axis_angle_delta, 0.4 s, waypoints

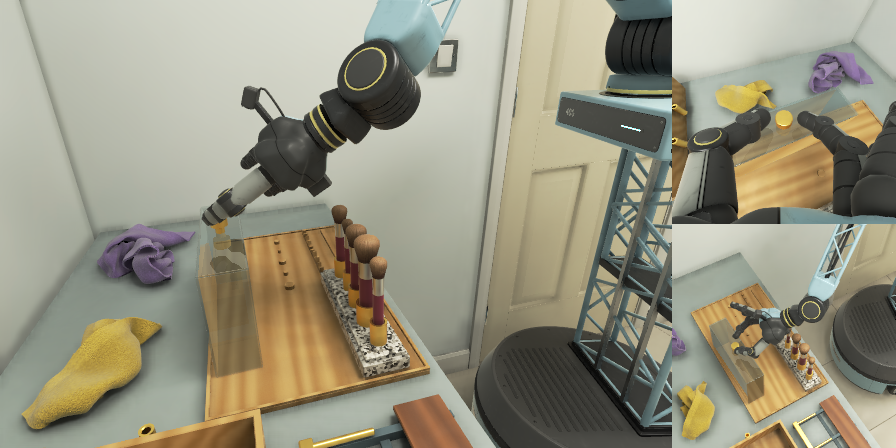R 873 329 215, 81 -11 -57, -14 -99 -1, 34, tips 0 -30 176, 30 125 157, 0 28 178, -30 125 157. Base. Camera 697 876 417, 2 -92 -40, -100 -1 -4

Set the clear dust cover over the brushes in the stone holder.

position: 0.7 -0.2 -1.6; rotation: -0.08 -0.97 0.24 0.1; gripper: 3.4; thumb: 0.0 0.1 0.0; index: 0.0 0.0 0.0; middle: 0.0 0.0 0.0; ring: 0.0 0.1 0.0
base: 0.0 0.0 0.0
